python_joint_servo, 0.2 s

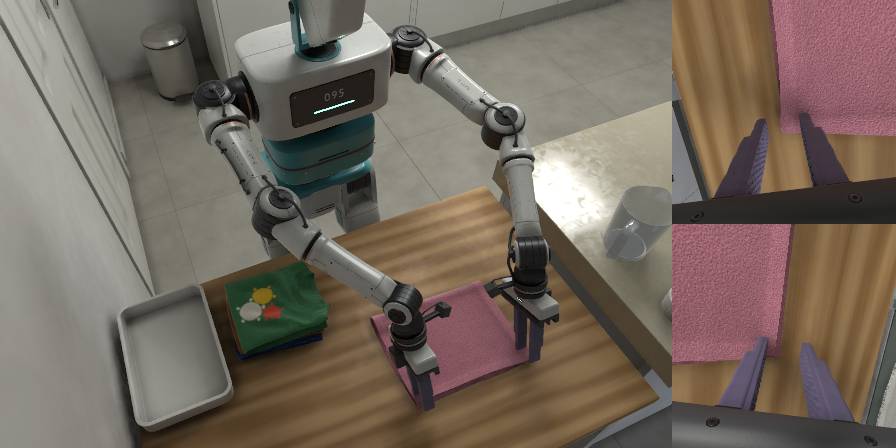R joints 83 1 -108 36 -93 54 -46, 706 -64 838, 39 5 -92, 92 -7 38, 36. L joints 82 18 -102 44 -94 53 -62, 716 201 838, 39 -4 -92, -92 4 -39, 36. Torso joints 378. Base. Camera 1021 -394 1952, -57 26 -78, 43 90 -2
right.servo_j([1.441, 0.009, -1.876, 0.621, -1.622, 0.941, -0.800])
right.gripper.move(0.036)
left.servo_j([1.431, 0.319, -1.786, 0.771, -1.648, 0.925, -1.087])
left.gripper.move(0.036)
torso.move(0.378)
base.move(0.000, 0.000, 0.000)

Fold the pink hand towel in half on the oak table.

right.servo_j([1.455, 0.016, -1.874, 0.635, -1.621, 0.951, -0.795])
left.servo_j([1.444, 0.323, -1.784, 0.779, -1.647, 0.935, -1.086])
